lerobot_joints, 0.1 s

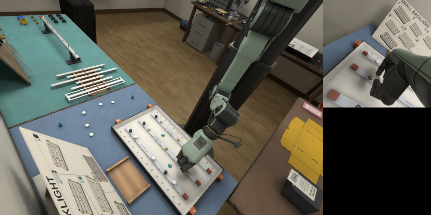R joints -18 -4 125 -16 -85 22, 517 102 842, 3 -1 -100, 99 -12 3, 4, tips 22 38 128, 24 70 131, 8 52 85, -13 49 76. Torso joints 622. Base. Camera 917 105 1469, -63 -32 -70, -63 74 23
{"j1.pos": -18.2, "j2.pos": -4.2, "j3.pos": 124.5, "j4.pos": -15.9, "j5.pos": -84.5, "j6.pos": 21.6, "grip.pos": 3, "thumb_x.pos": 22.2, "thumb_y.pos": 38.2, "thumb_z.pos": 128.4, "index_x.pos": 24.2, "index_y.pos": 69.6, "index_z.pos": 130.7, "middle_x.pos": 8.4, "middle_y.pos": 52.1, "middle_z.pos": 85.4, "ring_x.pos": -13.2, "ring_y.pos": 48.8, "ring_z.pos": 75.7, "t1.pos": 622.5, "forward.pos": 0.0, "left.pos": 0.0, "turn_left.pos": 0.0}

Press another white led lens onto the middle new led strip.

{"j1.pos": -17.9, "j2.pos": -4.1, "j3.pos": 124.5, "j4.pos": -15.5, "j5.pos": -84.6, "j6.pos": 21.4, "grip.pos": 1, "thumb_x.pos": 22.4, "thumb_y.pos": 39.1, "thumb_z.pos": 127.9, "index_x.pos": 24.3, "index_y.pos": 68.1, "index_z.pos": 130.1, "middle_x.pos": 8.4, "middle_y.pos": 52.3, "middle_z.pos": 84.7, "ring_x.pos": -13.2, "ring_y.pos": 48.5, "ring_z.pos": 75.0, "t1.pos": 622.5, "forward.pos": -0.2, "left.pos": 0.0, "turn_left.pos": 0.0}
